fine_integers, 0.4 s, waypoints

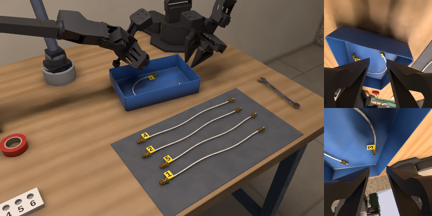R 203 187 884, -8 73 -68, -98 7 19, 28. L 296 291 880, -18 -45 -88, 98 -16 -12, 28. Camera 831 -321 1363, -56 52 -64, 67 74 1
20321,18713,88402,-16533,19164,9058,2805,29588,29061,87960,21381,18712,-6501,2781

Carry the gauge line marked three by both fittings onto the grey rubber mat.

20778,20355,86820,-16529,19318,9865,2805,30124,26403,86537,21527,20775,-4761,2779
